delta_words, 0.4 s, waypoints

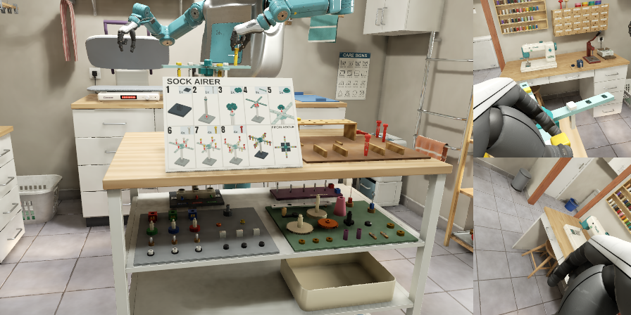R -547 -27 1863, -3 100 -4, -59 -5 -81, 27, tips 15 18 124, 15 76 125, 6 44 75. L 0 -35 1523, -30 81 51, 92 10 38, 5, tips 17 -33 125, 15 -61 126, 6 -45 63. Base. Camera 1208, 1 27 96, 100 -2 0

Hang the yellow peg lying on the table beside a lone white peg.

R right 0 close 1t500501500i500501500m500500500 L down 34 tipaway 0 close 5t501489497i502513496m500500500 B499500500
